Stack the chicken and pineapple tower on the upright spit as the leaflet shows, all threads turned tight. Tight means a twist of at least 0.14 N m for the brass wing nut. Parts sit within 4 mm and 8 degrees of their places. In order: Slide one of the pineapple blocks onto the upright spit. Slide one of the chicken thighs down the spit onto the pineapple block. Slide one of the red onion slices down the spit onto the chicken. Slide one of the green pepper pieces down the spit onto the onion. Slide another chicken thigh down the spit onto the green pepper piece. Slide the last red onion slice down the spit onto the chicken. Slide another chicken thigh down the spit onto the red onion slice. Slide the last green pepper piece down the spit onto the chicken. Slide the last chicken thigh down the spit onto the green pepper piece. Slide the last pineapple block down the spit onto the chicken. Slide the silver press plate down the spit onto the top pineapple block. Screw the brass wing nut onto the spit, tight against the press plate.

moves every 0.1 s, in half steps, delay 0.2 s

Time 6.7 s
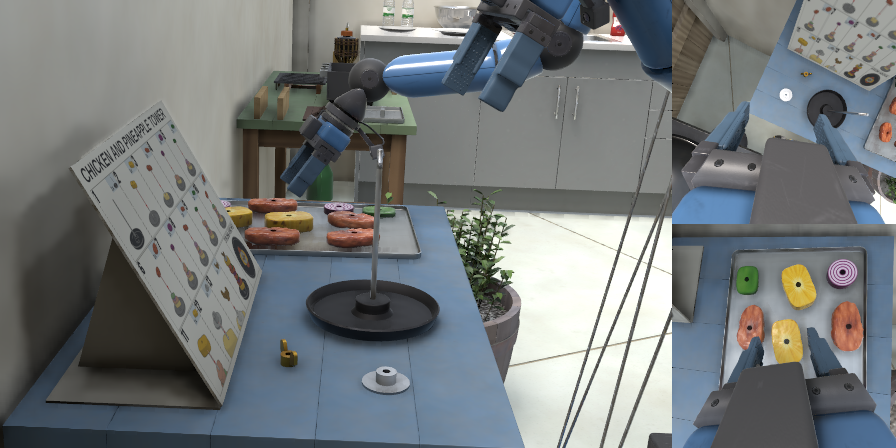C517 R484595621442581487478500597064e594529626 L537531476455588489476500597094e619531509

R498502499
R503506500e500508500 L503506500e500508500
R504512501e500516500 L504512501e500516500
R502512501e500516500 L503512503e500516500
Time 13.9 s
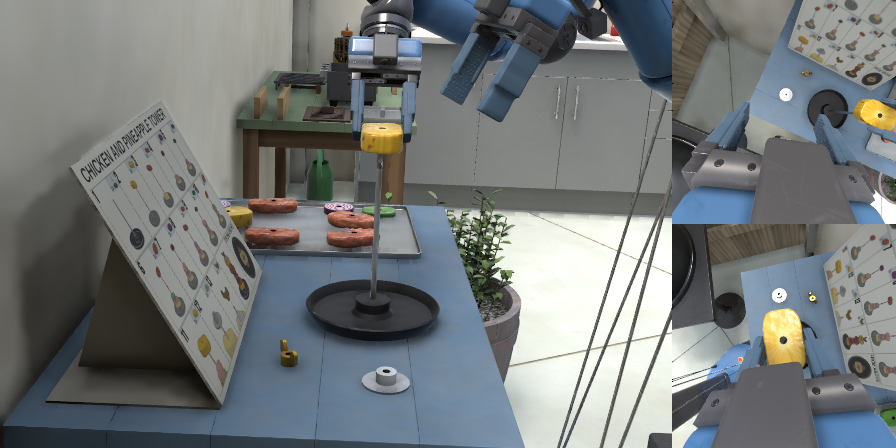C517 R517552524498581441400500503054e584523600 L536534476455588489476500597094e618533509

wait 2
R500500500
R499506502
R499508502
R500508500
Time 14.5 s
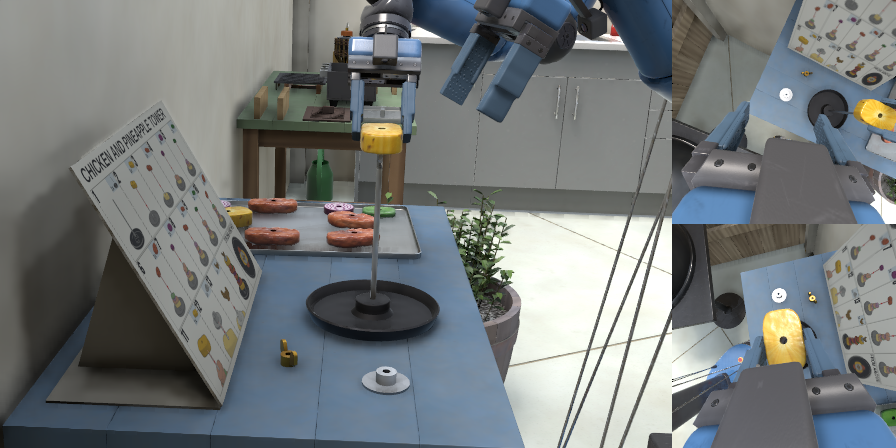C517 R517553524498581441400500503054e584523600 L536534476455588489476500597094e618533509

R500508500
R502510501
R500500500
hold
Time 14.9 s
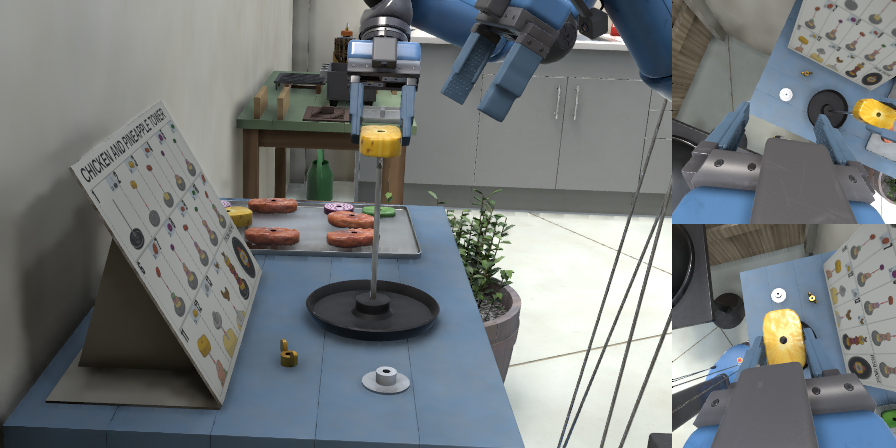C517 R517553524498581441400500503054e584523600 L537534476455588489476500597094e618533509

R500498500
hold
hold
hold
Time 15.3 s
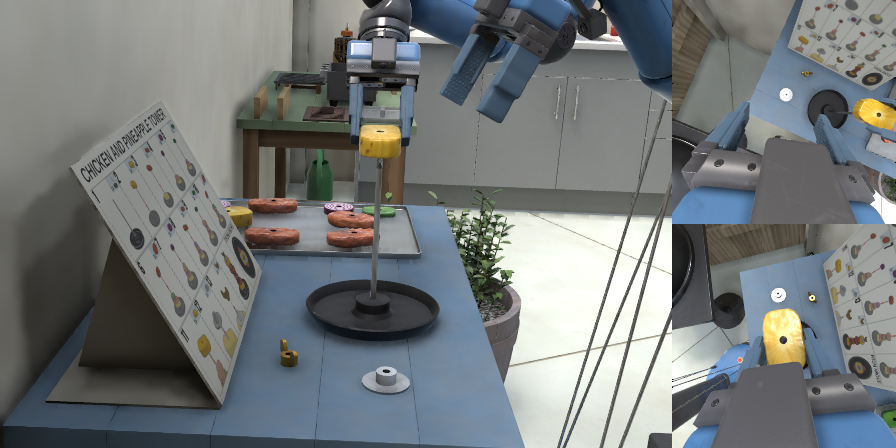C517 R517554524498581441400500503054e584523600 L536534476455589489476500597094e618533509

R502498501
R502496501
hold
R500496503
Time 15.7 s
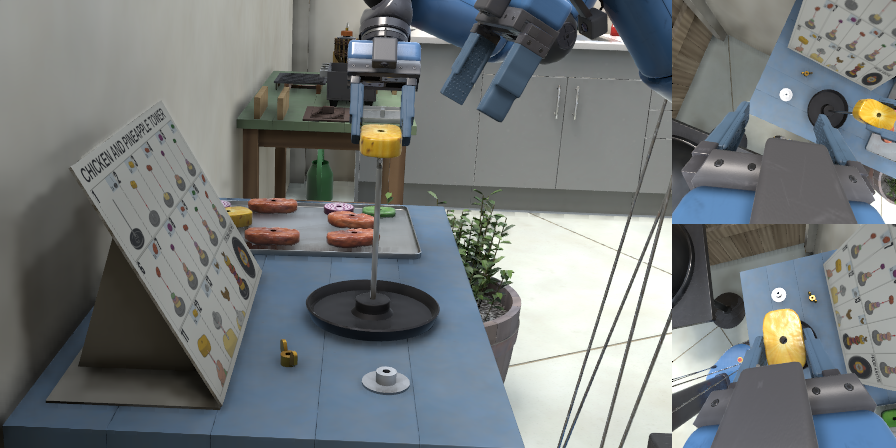C517 R517553524498581441400500503054e584523600 L537534476455588489476500597094e618533509

R500498503
R500502503
R502504501
R500504500
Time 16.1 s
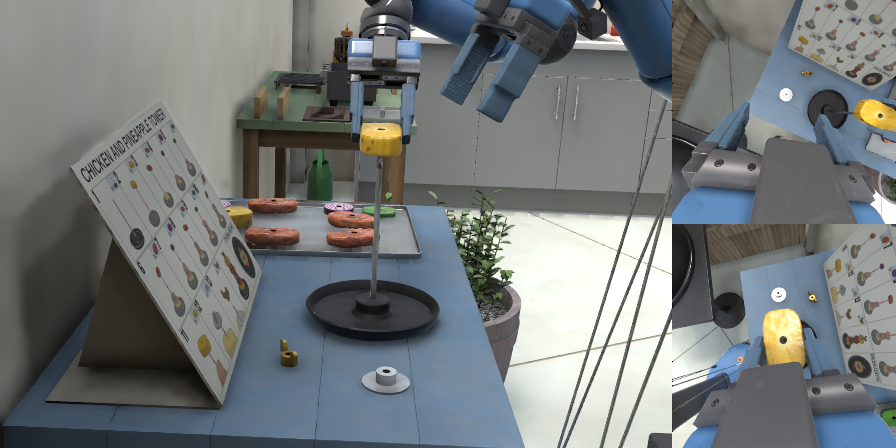C517 R517553525498581441400500503054e584523601 L536534476455588489476500597094e618533509

R500506500
R500508500
R500512500
R500500500500500500500
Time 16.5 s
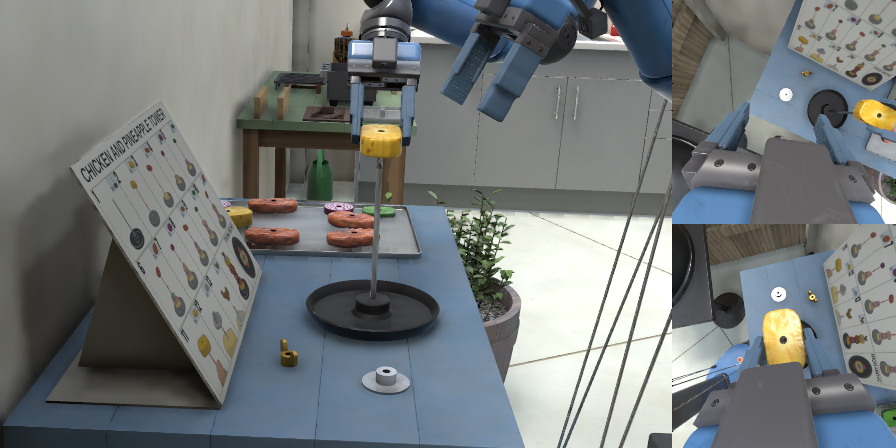C517 R517554525498581441400500503054e584524601 L537534476455588489476500597094e618533509

R500498500501500498497
hold
hold
hold
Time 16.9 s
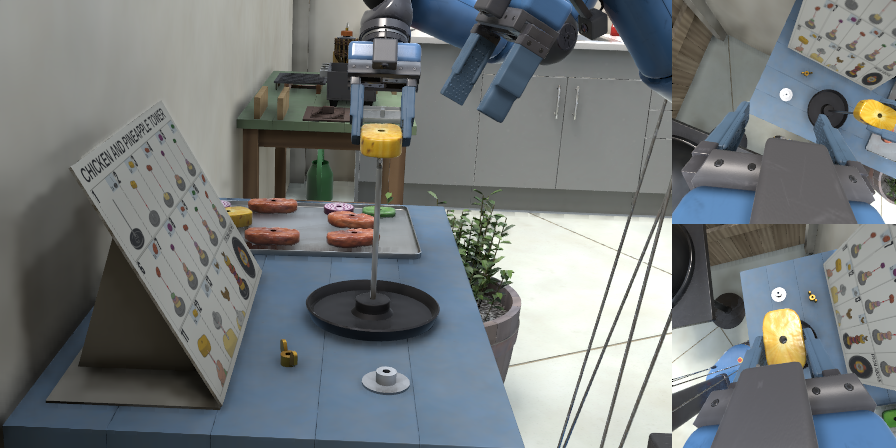C517 R517554525498581441400500503054e584523601 L536534476455589489476500597094e618533509

hold
hold
R500496500
hold
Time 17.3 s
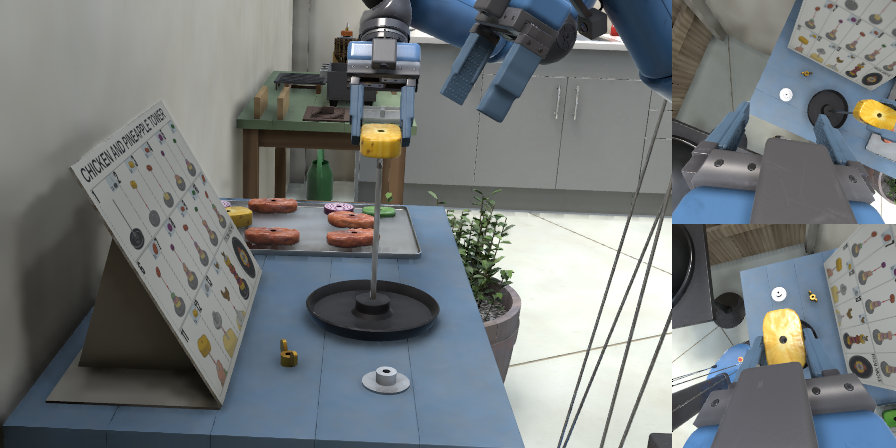C517 R517554525498581441400500503054e584523601 L537534476455588489476500597094e618533509

R500496497
R501498496
R501500496
R501502498
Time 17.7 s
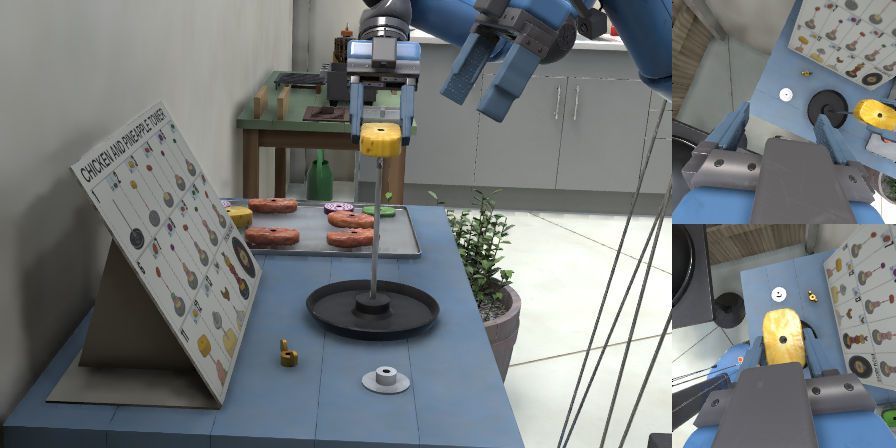C517 R517553524498581441400500503053e584523600 L536534476455589489476500597094e618533509

R500504500
R502506501
R502506501
R502508501
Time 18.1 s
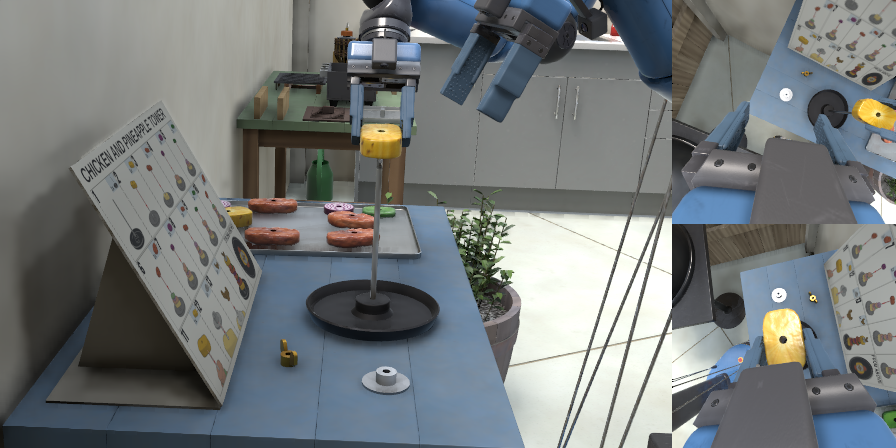C517 R517554524498581441400500503054e584523600 L537534476455588489476500597094e618533509

R500500500500500500500
hold
hold
hold
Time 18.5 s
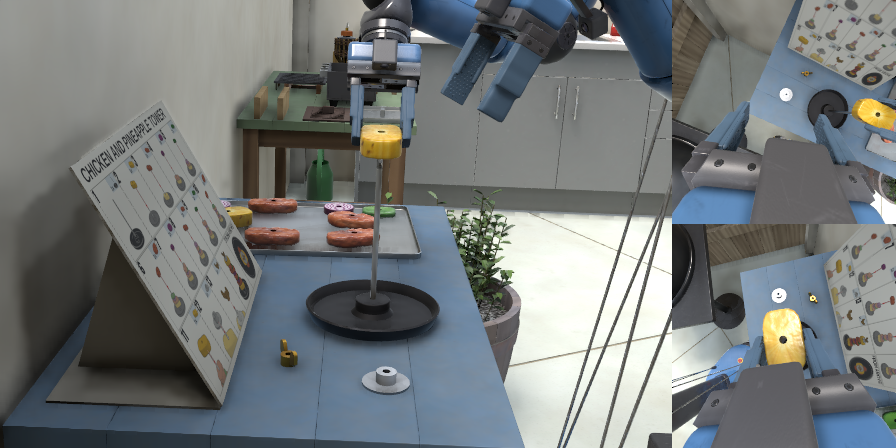C517 R517554524498581441400500503054e584523600 L537534476455588489476500597094e618533509

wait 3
R502498501
R502496501
R502496501
R503496503
R503500503
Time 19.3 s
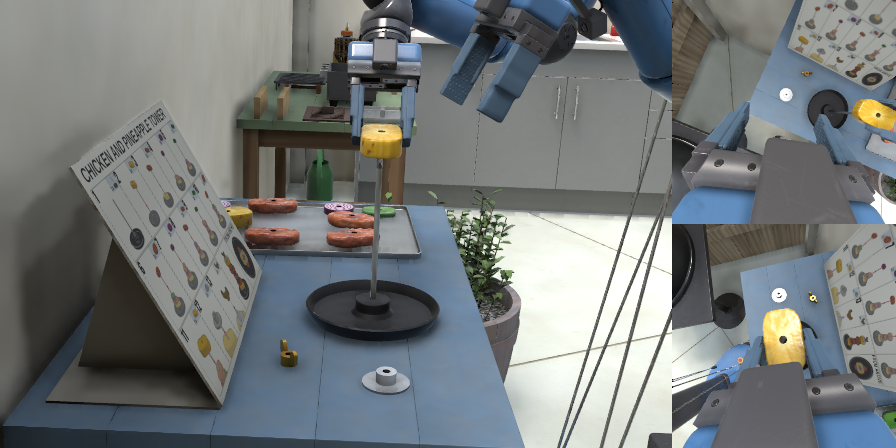C517 R517554524498581441400500503053e584523600 L536534476455589489476500597094e618533509

R502502501
R502504501
R500504500
R500506500
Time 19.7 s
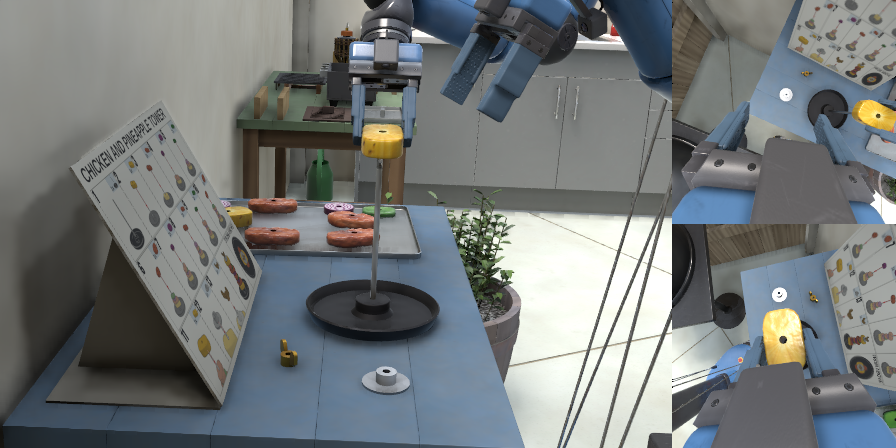C517 R517554524498581441400500503054e585524601 L537534476455588489476500597094e618533509

R500510500
R500514500
R500500500
hold
hold
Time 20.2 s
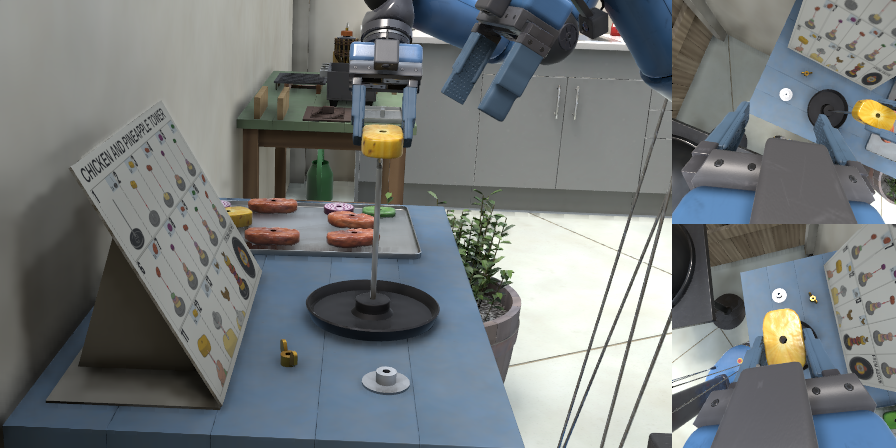C517 R517554525498580440400500503053e585524601 L537534476455588489476500597094e618533509

hold
hold
hold
hold
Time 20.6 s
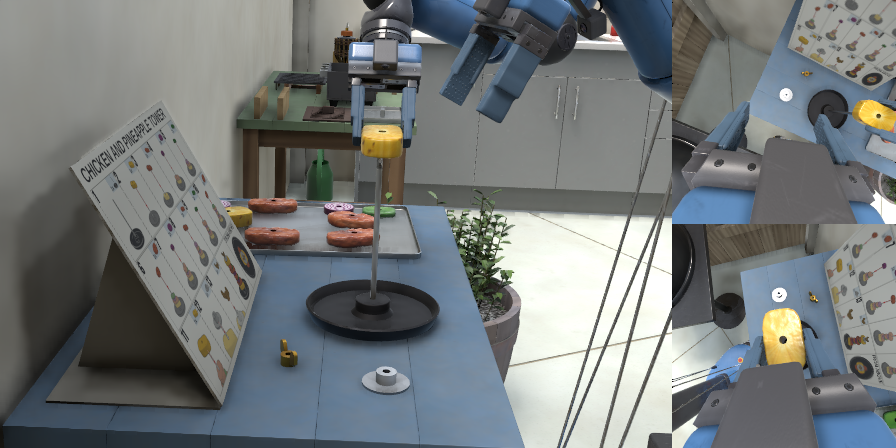C517 R517554524498581441400500503054e584524601 L536534476455589489476500597094e618533509

R500496500
R497496500
R494496500
R496498502
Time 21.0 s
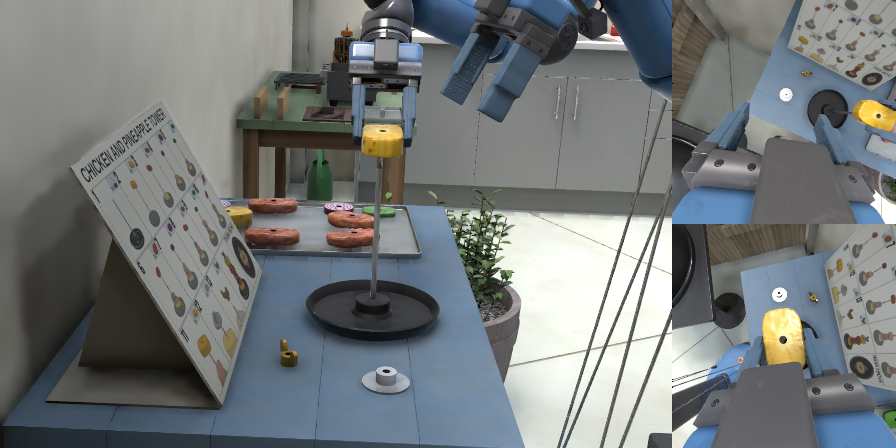C517 R517554524498581441400500503054e584524600 L536534476455588489476500597094e618533509

R499502502
R500504500
R502504501
R502504501
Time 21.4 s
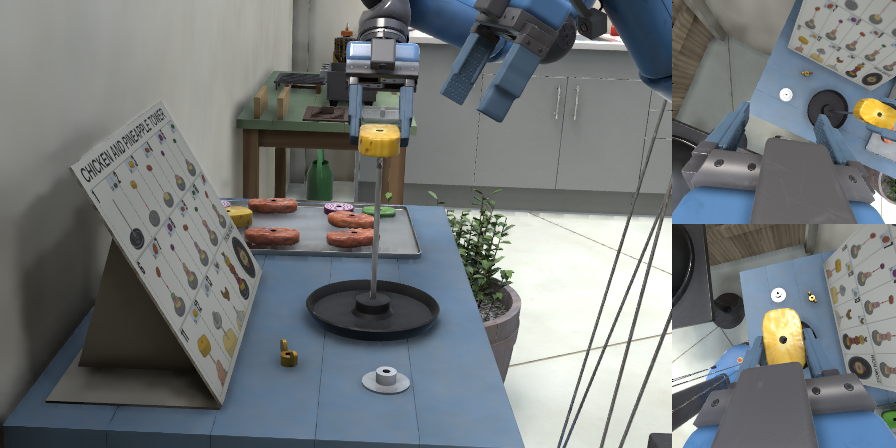C517 R516554524498581441400500503054e584523600 L536534476455588489476500597094e618533509

R502506501
R500510500
R500514500
R500500500
hold
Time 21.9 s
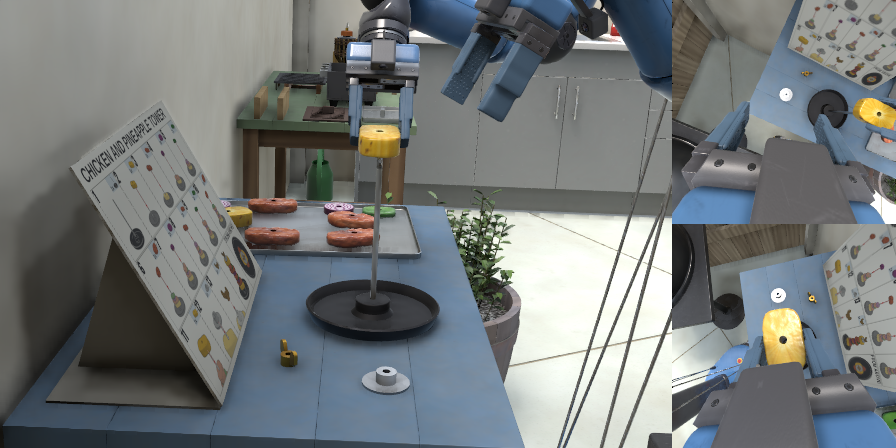C517 R516554525498580440400500503054e584523601 L537533476455588489476500597094e618533509

hold
hold
hold
hold
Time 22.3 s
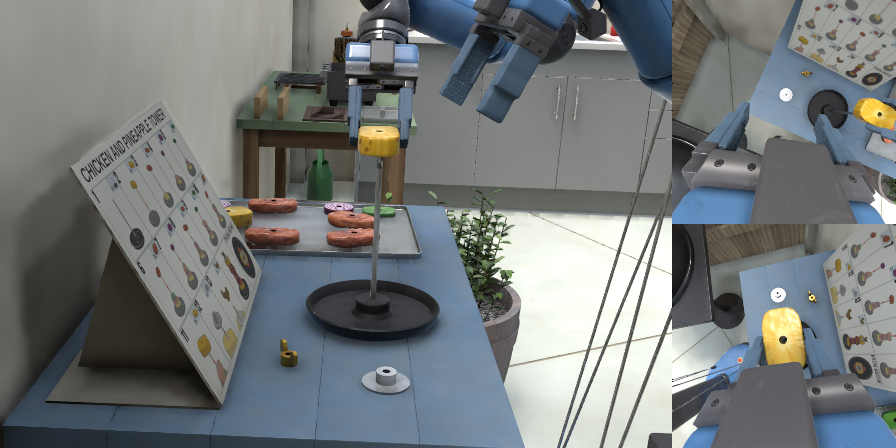C517 R516554524498581441400500503054e584523600 L536534475455589489476500597094e618533509

R502494501
R502490501
R502492504
R502498510
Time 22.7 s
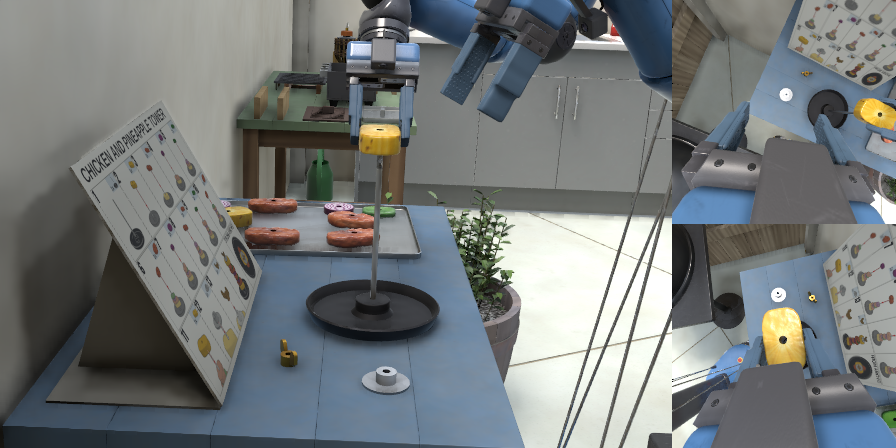C517 R517553525498581441400500503054e584523600 L537534476455588489476500597094e618533509

hold
hold
hold
hold
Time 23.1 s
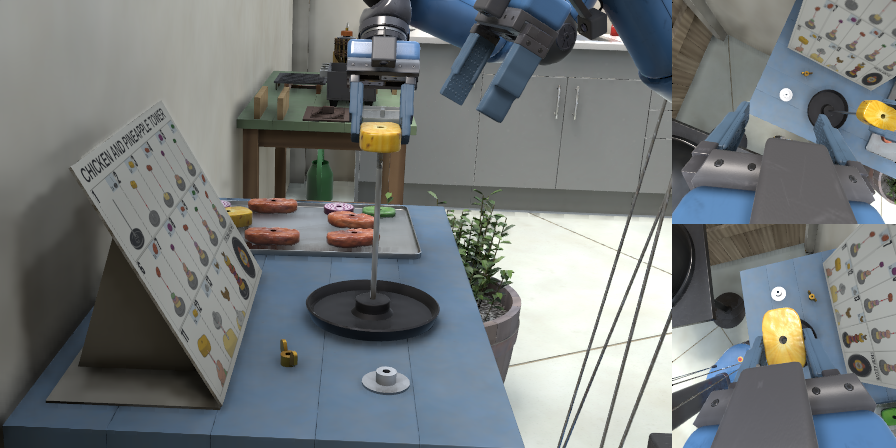C517 R517553526498581441400500503054e584524601 L536534476455588489476500597094e618533509

hold
hold
R502498501
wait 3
R500500500
R502504501
R503506503
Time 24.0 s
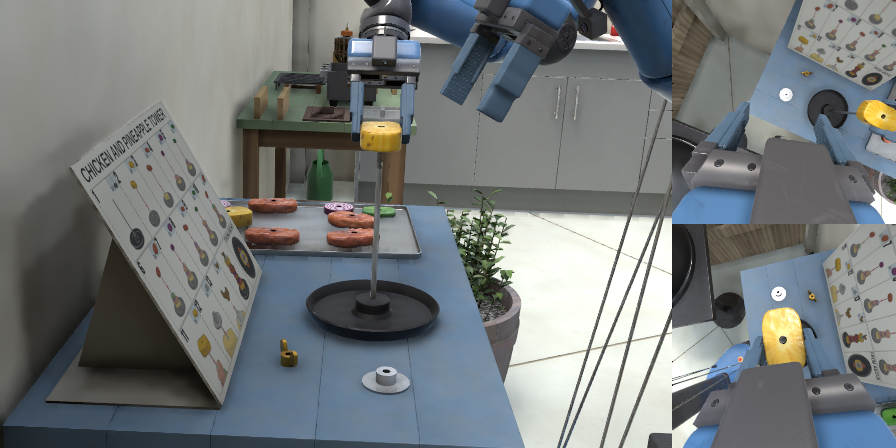C517 R517553526498581441400500503054e584524601 L536534476455588489476500597094e618533509

R502506501
R500506500
R502506501
R502506501
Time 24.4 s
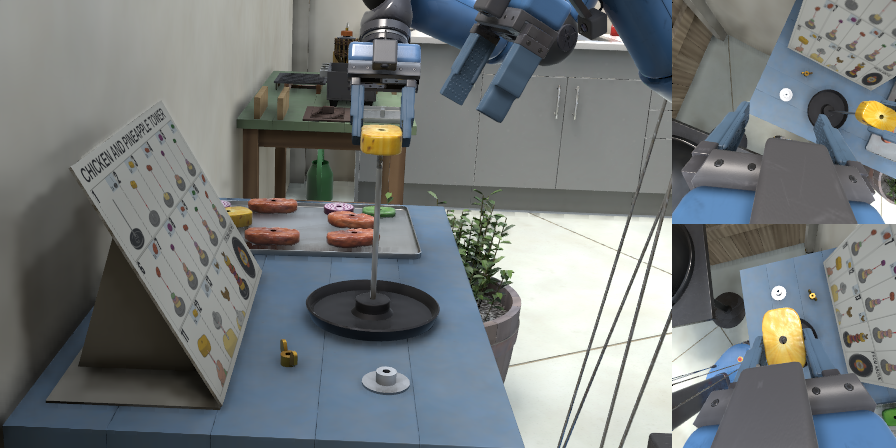C517 R517555526498581441400500503054e585524601 L536534476455589489476500597094e618533509

R500506500
R500508500
R500510500
R502510501
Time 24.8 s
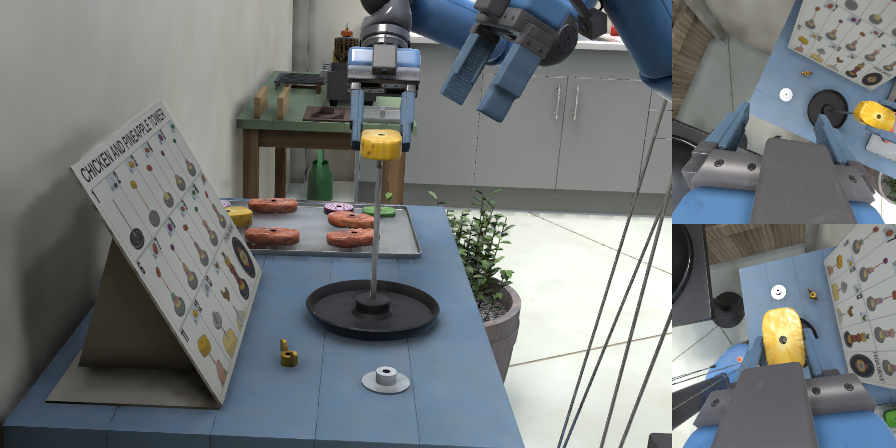C517 R517556526498581441400500503054e585524602 L536534476455589489476500597094e618533509

R502510501
R502510501
R500510500502500501500
R500510500
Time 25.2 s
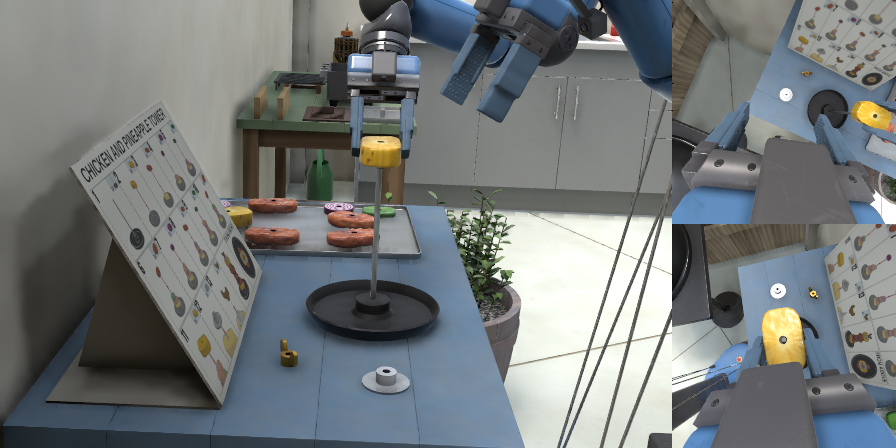C517 R517559526498581441400500503053e586525602 L536534476455589489476500597094e618533509

R501508498
R503506500
R502502501
hold
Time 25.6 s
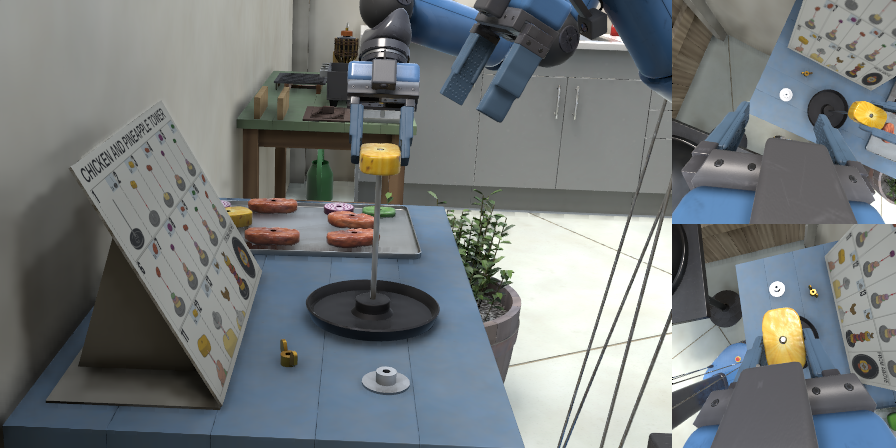C517 R517561526498581442400500503053e586525602 L536534476455589489476500597094e618533509

hold
hold
R500518500
R500538500
R500558500
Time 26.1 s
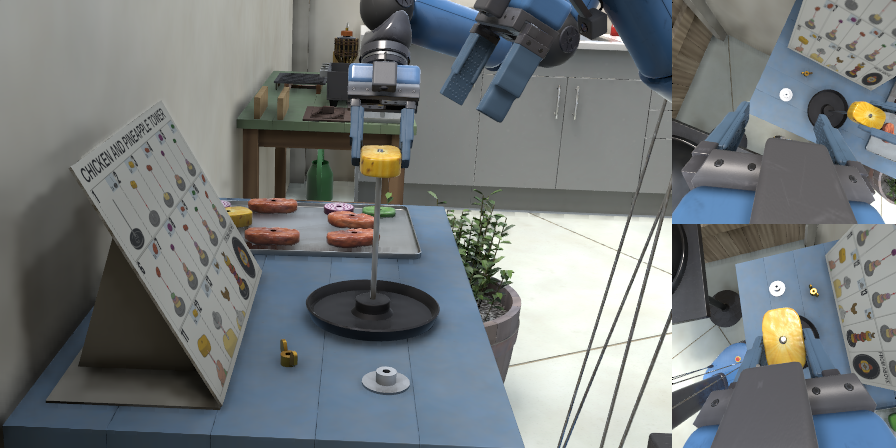C517 R517562526498581442400500503053e586525602 L536534476455588489476500597094e618533509

R500572500
R502584501
R502588501
R502588501
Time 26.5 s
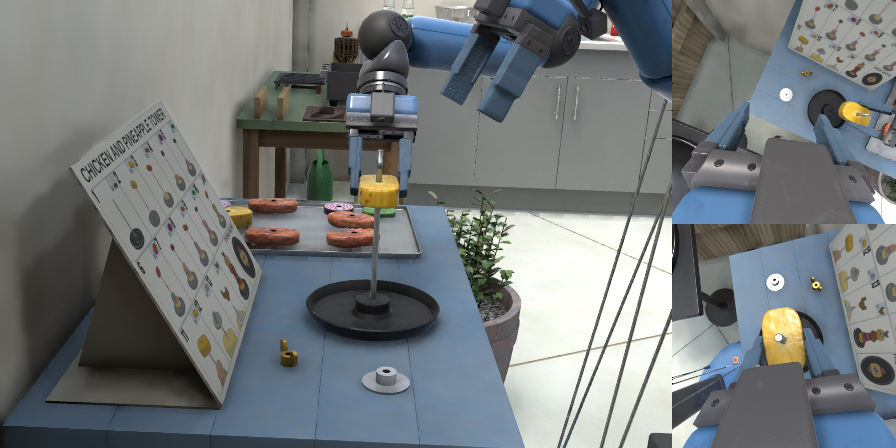C517 R517576526498581442400500503053e586525602 L536534476455589489476500597094e618533509

R502586501
R500580503
R500568503
R502550501
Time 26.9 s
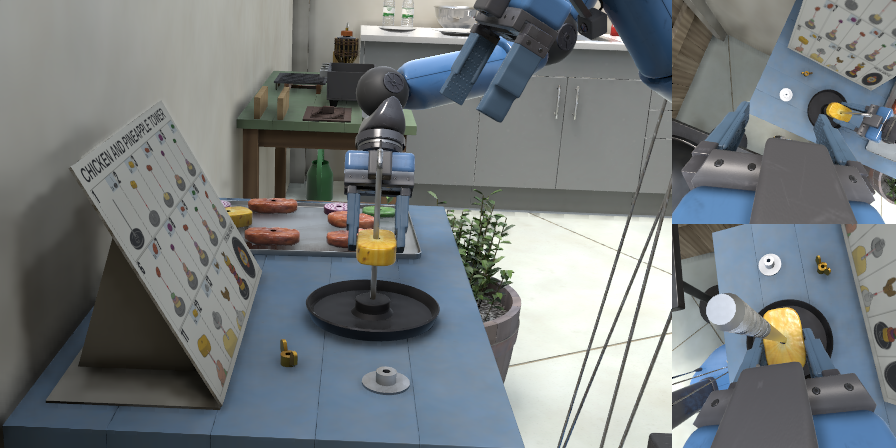C517 R517596526498581441400500503054e582522600 L536534476455588489476500597094e618533509

R502534501
R502518501
R502506501501500498516
hold
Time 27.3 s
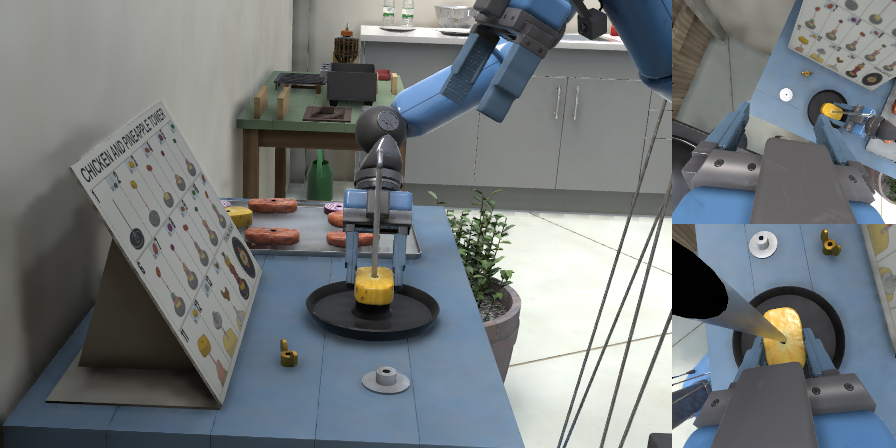C517 R517606526498581441400499504054e578519597 L536534476455589489476500597094e618533509

hold
hold
hold
R500500500
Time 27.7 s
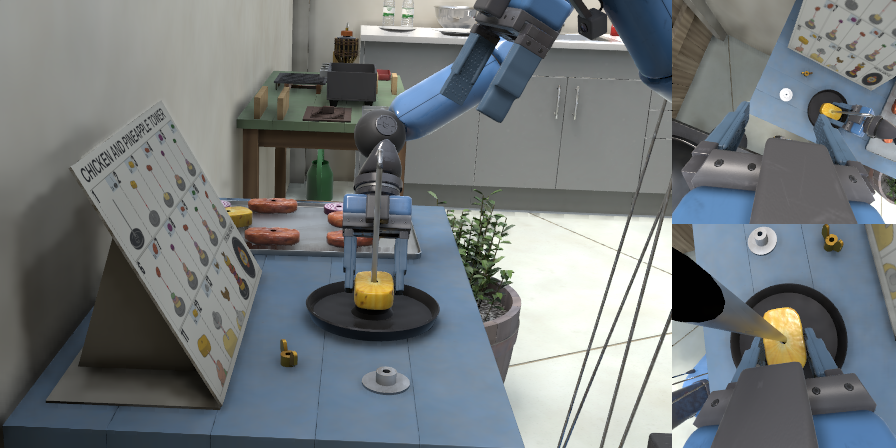C517 R517606526498581442400500504069e577518597 L536534476455589489476500597094e618533509

hold
hold
hold
R501484511
R502468523
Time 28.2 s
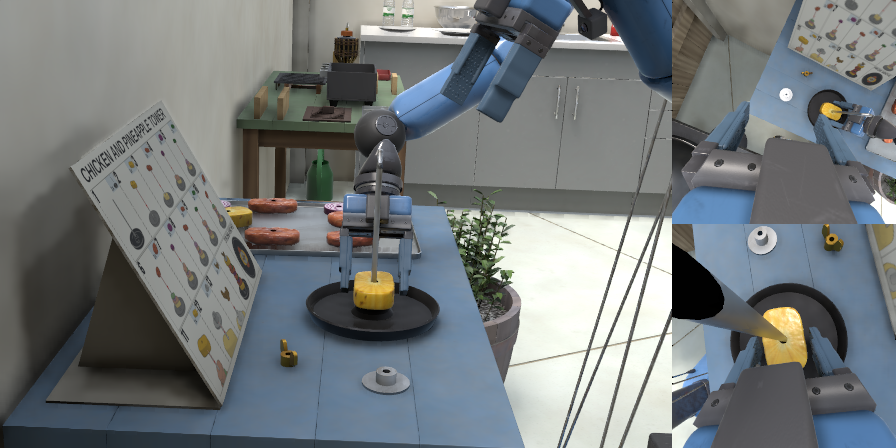C517 R517607526498581442400500504070e577518597 L536534476455589489476500597094e618533509

R500462531500508500500
R496462539499516502500
R496470551497526500500
R494480560497532500497
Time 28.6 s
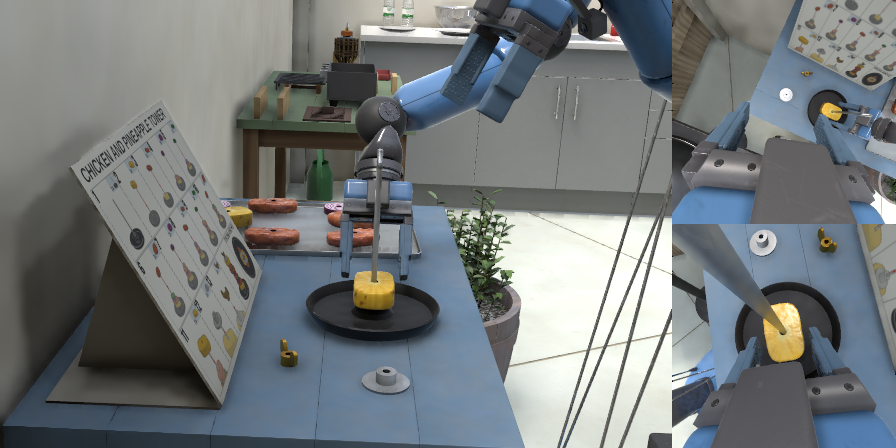C517 R517600532496581442400500507070e586525604 L536534476455589489476500597094e618533509

R490486568497536500500
R489490572499536502500
R491494576499536502500
R491496576499536502500
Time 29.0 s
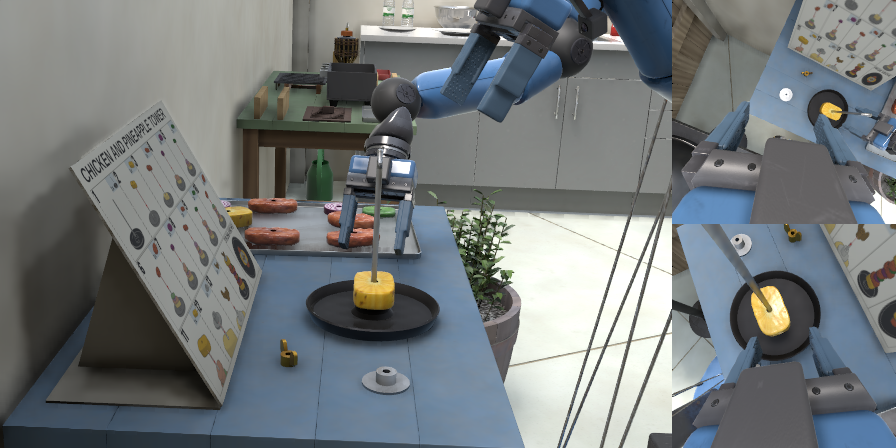C517 R515596545481580443405500531067e598532613 L537534476455588489476500597094e618533509

R490496578499536502500
R491498579499536502500
R491500579499536502500
R493500580499536502500
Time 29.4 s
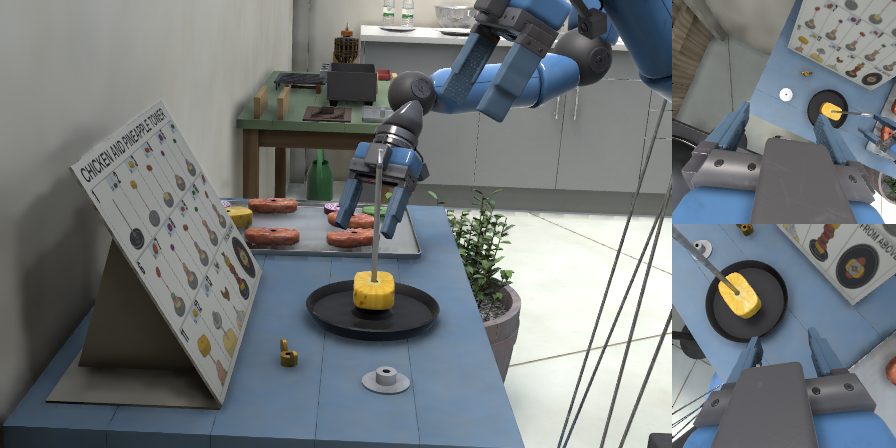C517 R513595562466579450417500556067e608535620 L537534476455588489476500597094e618533509

R491500582497536503500
R493502580497534503500
R493504580499536502500
R491506579499536502500
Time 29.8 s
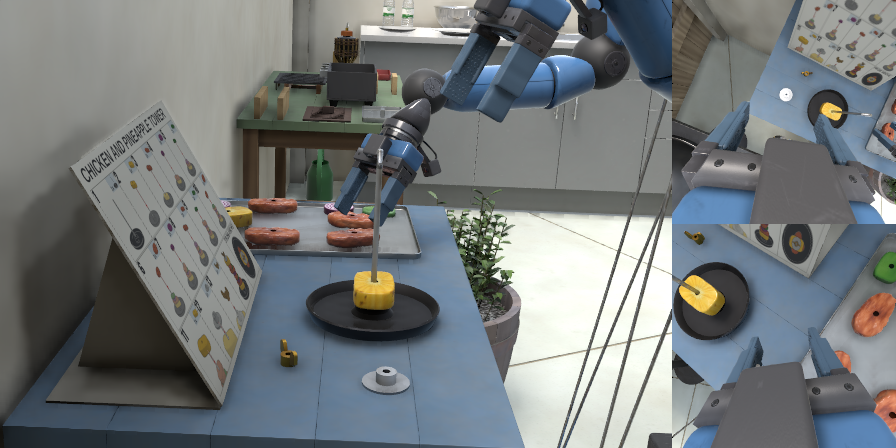C517 R511595580452578459435500576067e617536623 L536534476455588489476500597094e618533509

R494510573500532503500
R496512564500528503500
R497516544502520501500
R498518527500512500500
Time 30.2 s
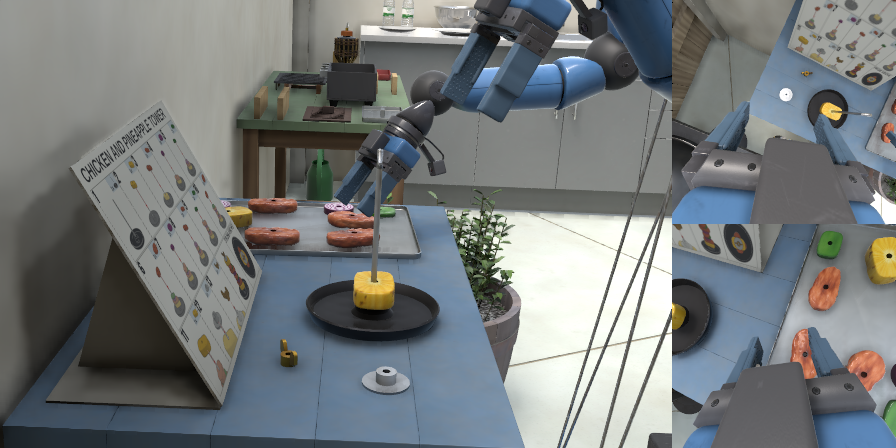C517 R510596597443577472456500590067e621536625 L537534476455588489476500597094e618533509

R500512513500506500500
hold
hold
hold
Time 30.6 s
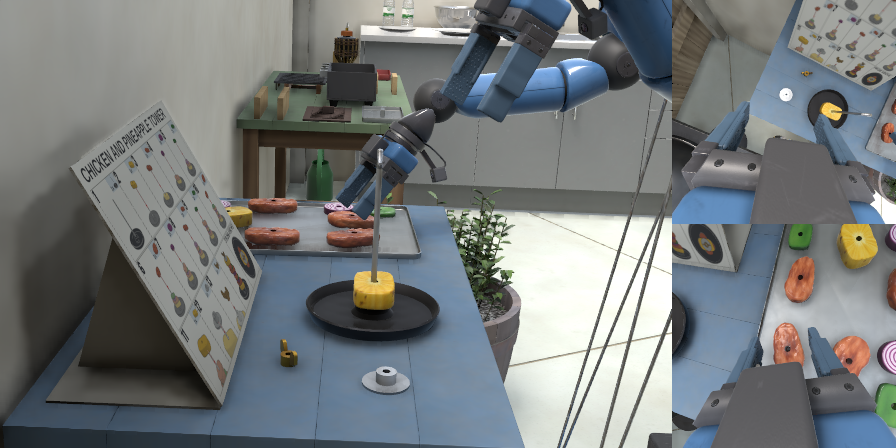C517 R509599602440577477464500593067e622536625 L536534476455588489476500597094e618533509

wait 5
R498500499
hold
hold
hold
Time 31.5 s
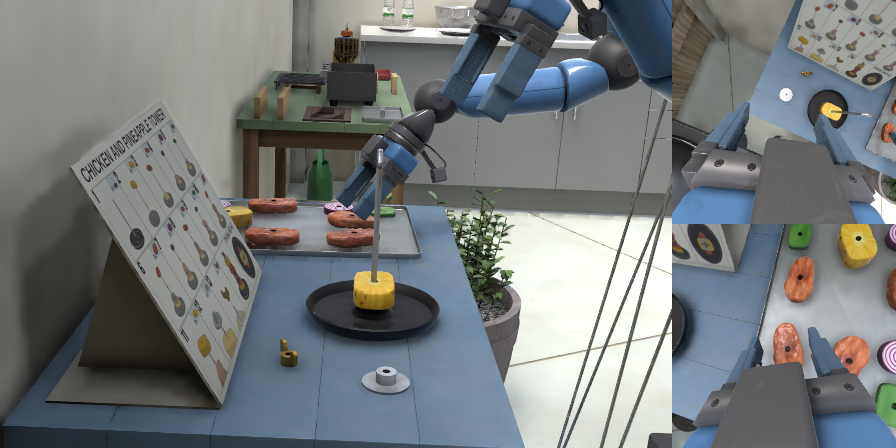C517 R509599602440577477464500593067e621536625 L537534476455588489476500597094e618533509

R500516500500502500500
R500532500
R500542500
R500544500
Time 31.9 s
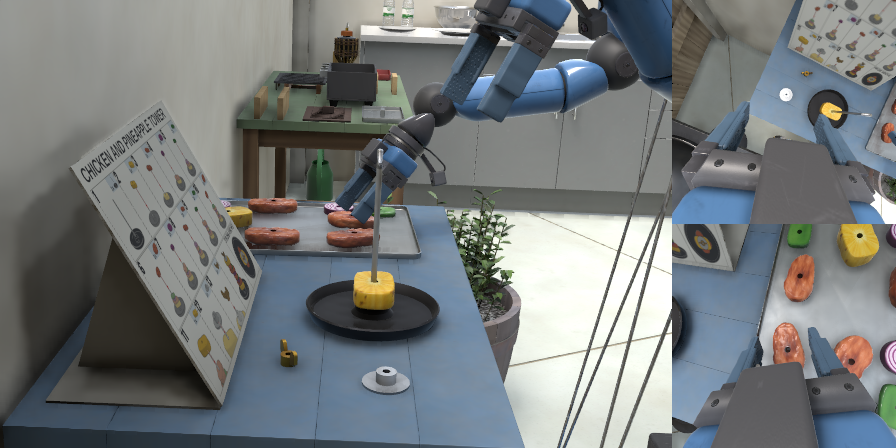C517 R509603602440577478465500594067e621536625 L537534476455588489476500597094e618533509

R502540501
R502530501
R500516500
hold
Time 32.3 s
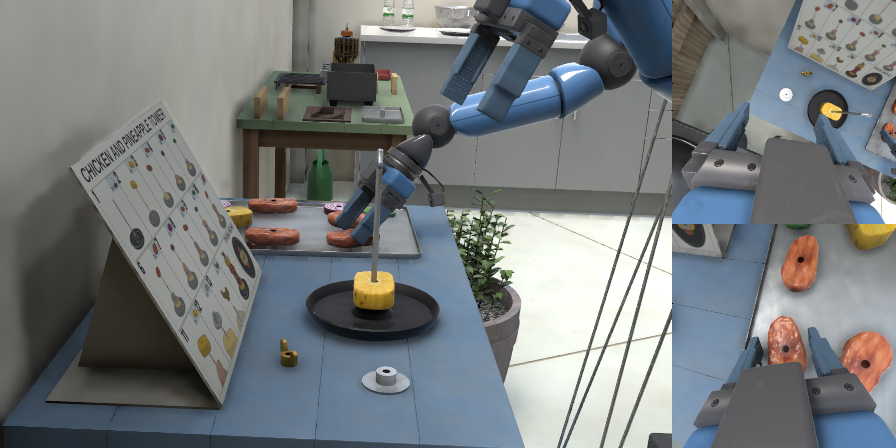C517 R509612602440577478465500594067e618536624 L536534476455589489476500597094e618533509

hold
R502500501500500500487
hold
hold
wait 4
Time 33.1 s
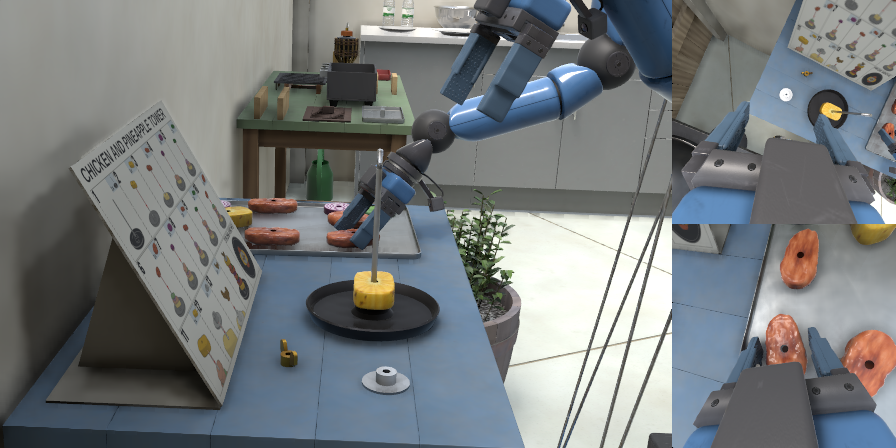C517 R509612602440577478465500594067e617536624 L536534476455588489476500597094e618533509

hold
hold
hold
R500492500500508500497
R500482503500516500500
